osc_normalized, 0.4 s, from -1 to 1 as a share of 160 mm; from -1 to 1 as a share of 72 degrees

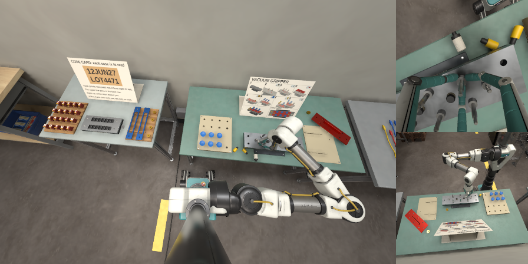R 349 -440 90, -2 -1 -100, 86 52 -2, 15, tips 0 -15 199, 11 6 199, -12 7 199. Base. Camera 100 -10 955, 36 1 -93, 1 -100 -1

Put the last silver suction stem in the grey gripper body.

[0.000, 0.000, -0.003, 0.000, 0.000, 0.000, 1.00, 0.000, -0.026, 0.007, 0.039, 0.018, 0.015, -0.040, 0.016, 0.015, 0.000, 0.000, 0.000]
